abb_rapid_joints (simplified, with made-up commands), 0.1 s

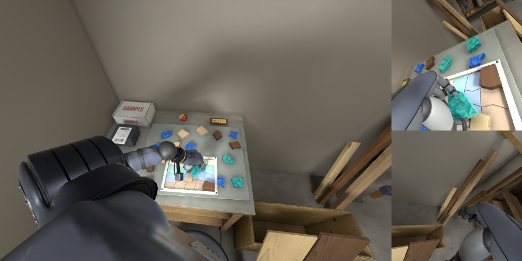R joints 52 73 -25 118 -109 90 -146, 487 -362 439, 0 0 -100, 100 0 0, 96, tips 15 -12 123, 21 106 124, 4 106 125, -13 107 122, -28 104 102. L joints -24 43 -8 120 40 -49 -8, 353 258 63, 0 0 -100, -85 53 0, 26, tips 15 -18 124, 16 -74 125, 7 -45 63, -10 -42 56, -22 -41 51. Torso joints 830. Head 40 50. Camera 108 50 737, 49 41 -77, 64 -77 0
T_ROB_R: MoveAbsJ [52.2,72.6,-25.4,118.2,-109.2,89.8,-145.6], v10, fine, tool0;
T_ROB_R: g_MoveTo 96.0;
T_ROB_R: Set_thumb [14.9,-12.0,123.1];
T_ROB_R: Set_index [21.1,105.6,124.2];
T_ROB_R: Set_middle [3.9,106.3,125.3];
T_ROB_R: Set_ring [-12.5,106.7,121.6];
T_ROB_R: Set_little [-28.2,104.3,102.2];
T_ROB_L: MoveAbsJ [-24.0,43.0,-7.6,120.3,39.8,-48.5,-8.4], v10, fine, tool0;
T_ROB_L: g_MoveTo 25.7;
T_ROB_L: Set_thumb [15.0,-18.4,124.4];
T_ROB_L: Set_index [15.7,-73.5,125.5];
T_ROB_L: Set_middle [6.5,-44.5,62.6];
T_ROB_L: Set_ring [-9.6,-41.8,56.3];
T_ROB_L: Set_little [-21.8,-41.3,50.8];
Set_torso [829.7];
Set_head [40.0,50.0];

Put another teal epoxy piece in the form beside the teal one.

T_ROB_R: MoveAbsJ [52.2,72.6,-25.4,118.1,-109.2,89.8,-145.7], v10, fine, tool0;
T_ROB_L: MoveAbsJ [-20.2,24.2,-6.5,121.7,13.5,-60.5,10.3], v800, fine, tool0;
T_ROB_L: g_MoveTo 10.2;
T_ROB_L: Set_thumb [16.3,-39.0,120.2];
T_ROB_L: Set_index [17.3,-53.6,121.1];
T_ROB_L: Set_middle [6.6,-44.7,62.6];
T_ROB_L: Set_ring [-10.6,-42.7,55.4];
T_ROB_L: Set_little [-21.2,-40.6,51.3];
